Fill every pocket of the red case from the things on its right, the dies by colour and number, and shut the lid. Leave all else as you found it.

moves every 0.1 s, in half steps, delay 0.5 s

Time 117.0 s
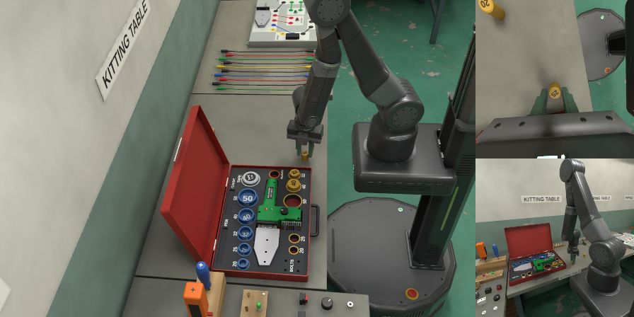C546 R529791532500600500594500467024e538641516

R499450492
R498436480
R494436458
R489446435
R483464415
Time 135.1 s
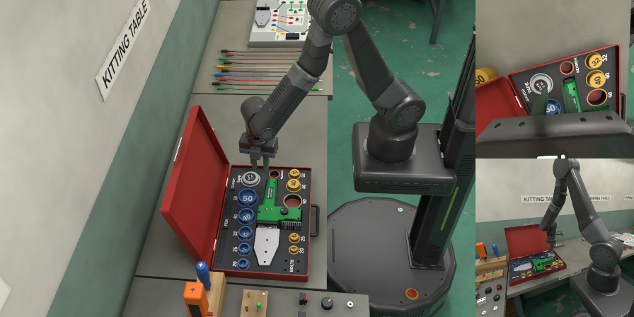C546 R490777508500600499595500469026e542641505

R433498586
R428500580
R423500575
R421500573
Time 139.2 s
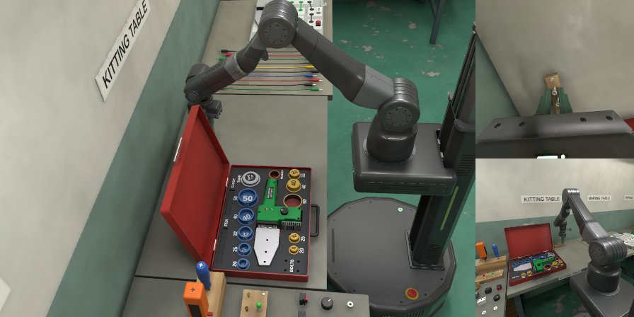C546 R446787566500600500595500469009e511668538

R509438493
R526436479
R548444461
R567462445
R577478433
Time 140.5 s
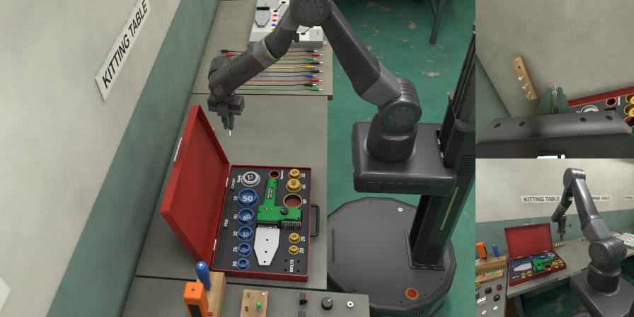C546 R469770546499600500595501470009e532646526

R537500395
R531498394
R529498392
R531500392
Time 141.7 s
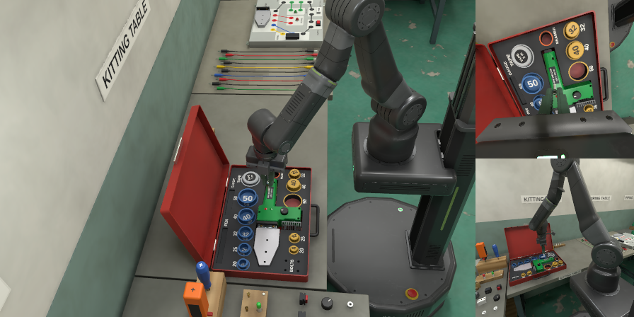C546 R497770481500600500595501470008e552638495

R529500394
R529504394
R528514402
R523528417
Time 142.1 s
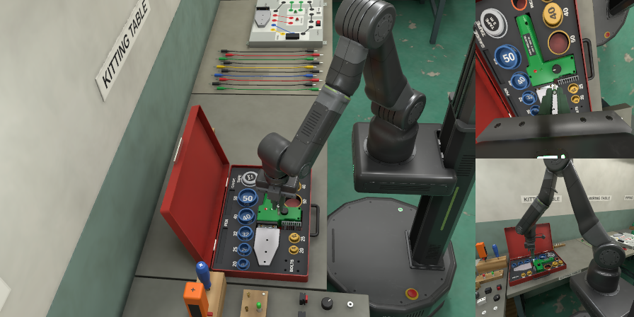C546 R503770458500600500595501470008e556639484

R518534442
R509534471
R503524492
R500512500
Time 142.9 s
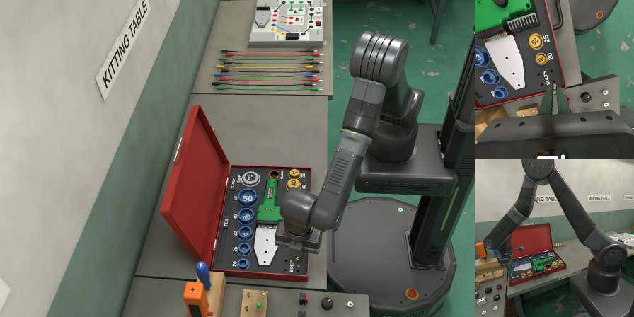C546 R513777420500600500595500470008e559650463

hold
R500498504
hold
hold
R500498502
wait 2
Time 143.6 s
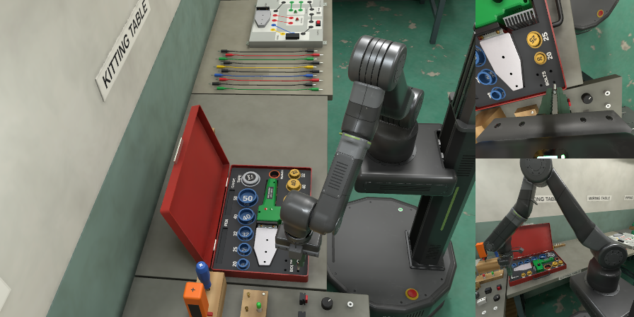C546 R513779420500600500595500470008e559651462

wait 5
R500504502
R500508502
R500510504
R502510504
R502510502
R500510502
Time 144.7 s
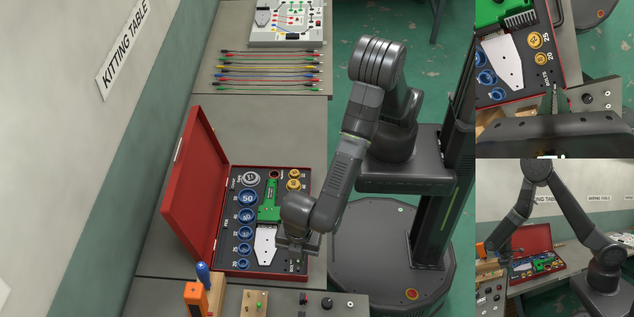C546 R513779421500600500595500470008e559651462

R500510502
R500510502
R500510500
R500510502
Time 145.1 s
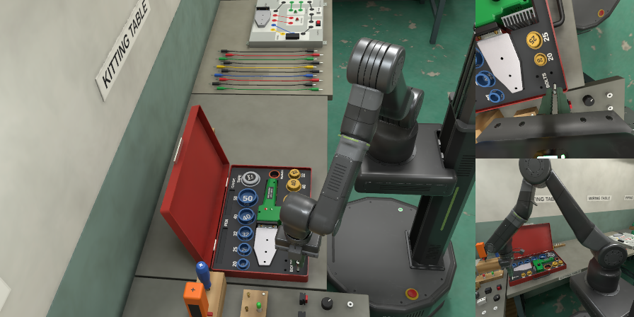C546 R513781421500600500595500470008e558652461

R502510502
R502510502
R502510502
R500508502
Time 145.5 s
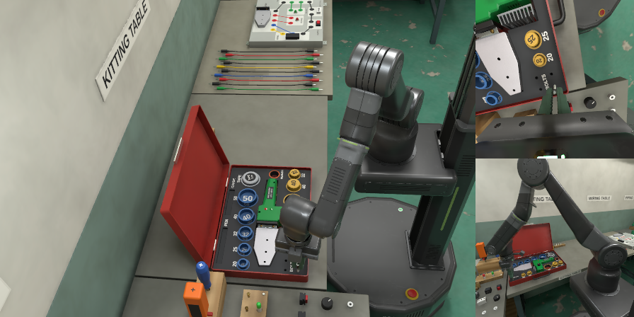C546 R513784421500600500595500470008e557653460

hold
hold
R500498502
hold
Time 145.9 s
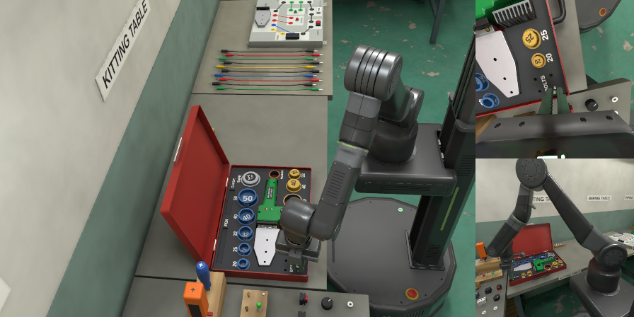C546 R513786421500600500595500470008e556654459

hold
hold
R502498500500500500518
hold
R500500502
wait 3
R502494502
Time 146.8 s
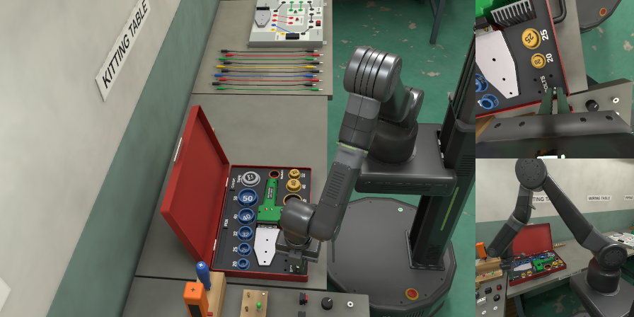C546 R513787421500600500595500470008e556655458

R500482502
R499470506
R497462525
R495460547
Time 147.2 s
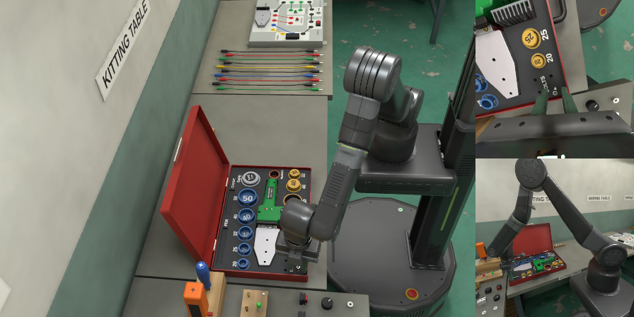C546 R513787421500600500595500470026e556655458

R492468575
R488480598
R487490608
R486496610
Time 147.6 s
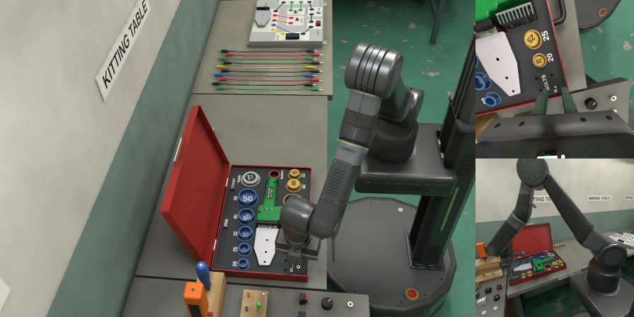C546 R513784421500600500595500470026e557653460

R486500610
R486498610
R488498612
R488498612
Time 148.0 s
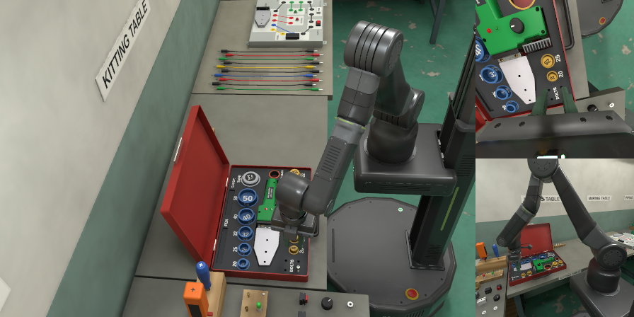C546 R511777436500600500595500470026e557646471

R486500610
R486500610
R486498610
R486498610
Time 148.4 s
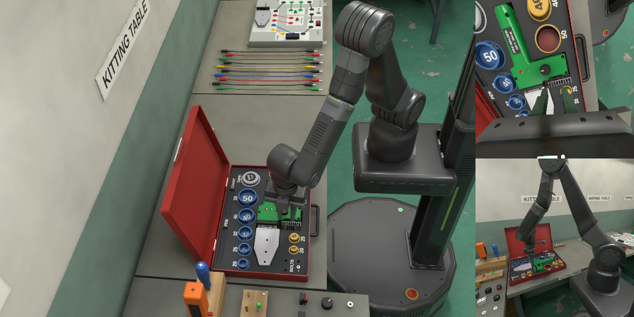C546 R508777460500600499595500470026e554641482

R486498610
R488500612
R486500610
R484498610
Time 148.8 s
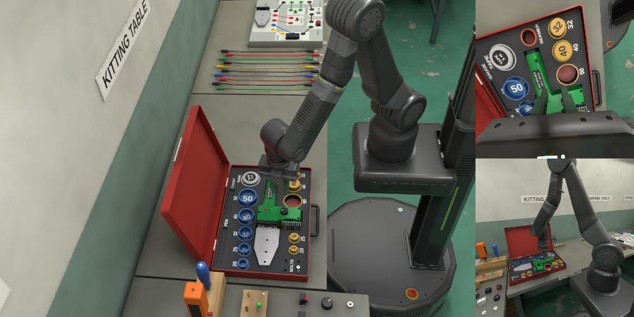C546 R505777484500600499595500470026e551639494

R481498609
R475500607
R458500601
R442498593
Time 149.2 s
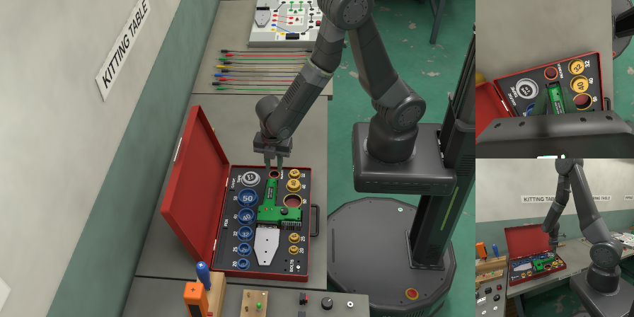C546 R502777508500600499595500470026e547638506

R426498578
R412500564
R403500549
R397498537
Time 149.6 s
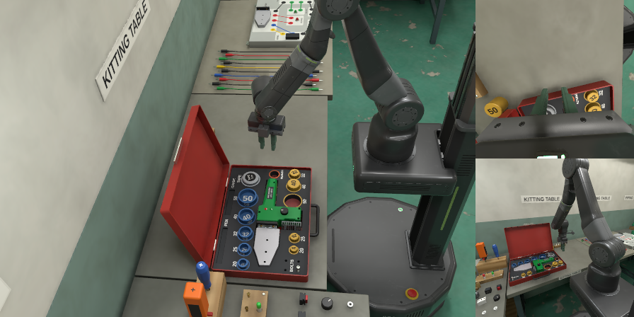C546 R497777532500600499595500470026e543639519

R395498529
R396500527
R406504524
R420506521
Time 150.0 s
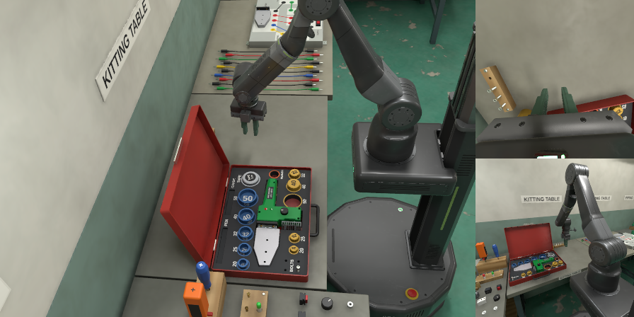C546 R482777549500600499595500470026e534645528

R443508514
R469508507
R486506503
hold
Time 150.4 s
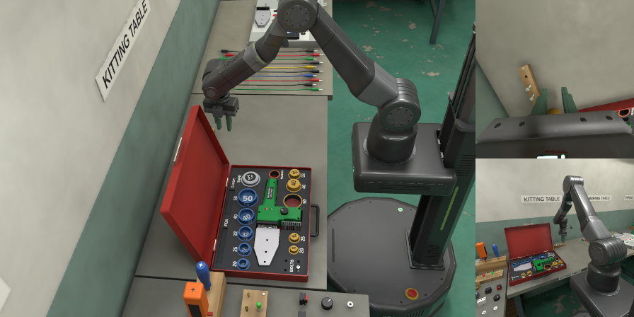C546 R459777556500600500595499470026e521655532

R500500500
hold
hold
hold
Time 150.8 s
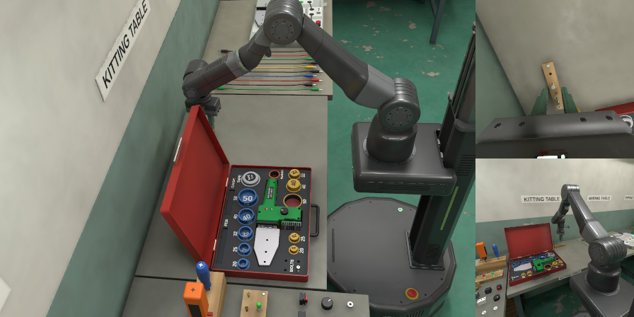C546 R445779560500600500595500470026e514663534

hold
hold
R504498498
hold
R502498498
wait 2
R502506498
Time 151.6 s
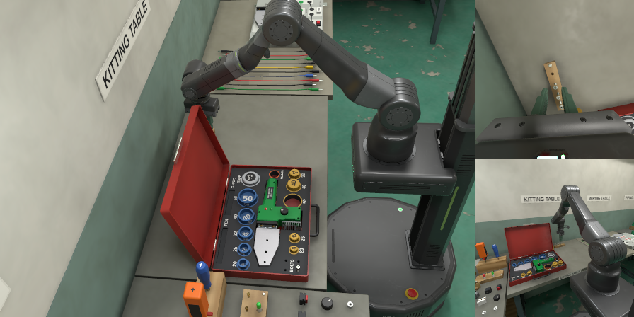C546 R445779560500600500595500470026e513664534

R502514498
R502524498502500500500
R500530498
R500526498
R502518500
R502508500
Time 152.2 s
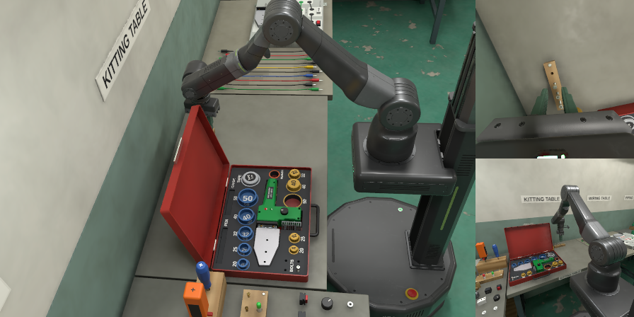C546 R445780560500600500595500470026e513664533

hold
hold
R502498500500500500474
hold
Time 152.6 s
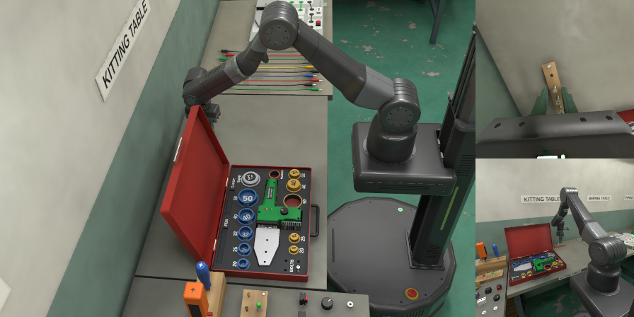C546 R445786559500600501595500470026e511667533

hold
hold
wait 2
R502496498
R502484498
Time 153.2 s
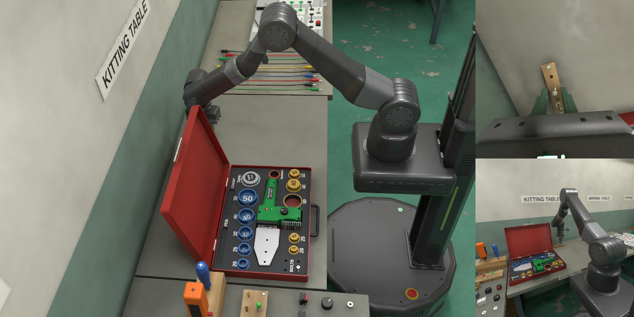C546 R445787559500600501595500470026e510668533

R502466500
R506446497
R517436494
R542440483
R569452472
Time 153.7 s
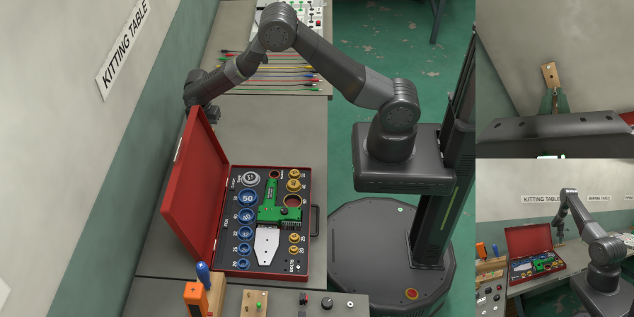C546 R445787559500600501595500470009e510668533

R589470464
R600484461
R602494457
R599498449
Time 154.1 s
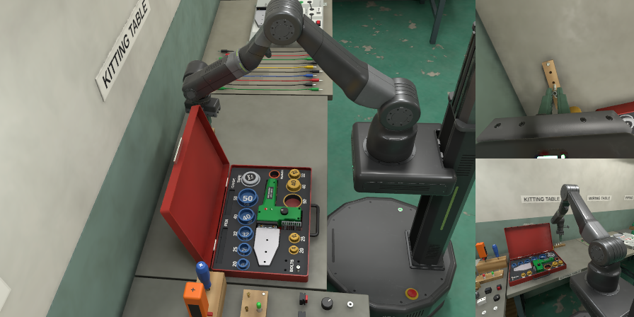C546 R446777559500600501595500470009e515661532

R590500438
R581498427
R565498413
R552500404
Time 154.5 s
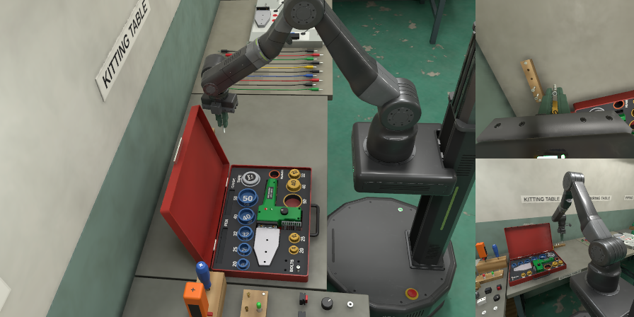C546 R464770552500600501595500470009e528648528

R535500398
R525498393
R518498389
R516500390
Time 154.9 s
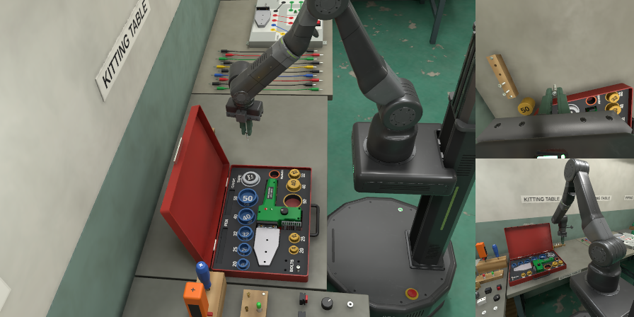C546 R483770538500600501595500470009e540640522

R515500392
R515500392
R515498392
R514498390
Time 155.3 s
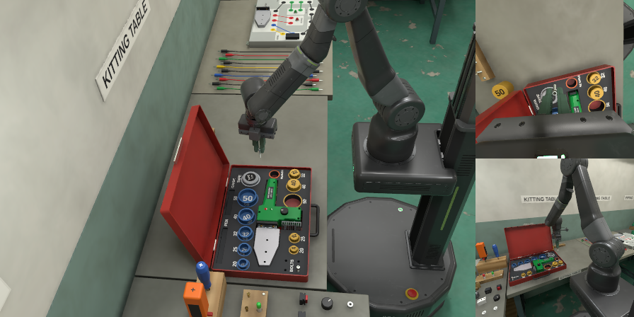C546 R492770516500600501595500470009e547637511

R514500390
R515500392
R515498392
R515498392
